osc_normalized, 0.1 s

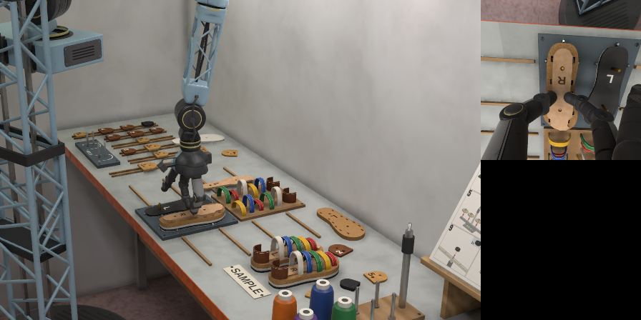R 219 -402 69, 0 0 -100, 41 91 0, 12, tips 0 -19 175, 30 124 158, 0 15 178, -30 125 157. Base. Camera -1354 -1748 1020, 75 56 -36, 60 -80 1

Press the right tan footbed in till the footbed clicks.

[0.000, 0.000, 0.000, 0.000, 0.000, 0.000, 1.00, 0.000, 0.068, -0.022, 0.000, -0.021, 0.010, 0.000, -0.101, -0.044, 0.000, -0.030, 0.035, 0.000, 0.000, 0.000]
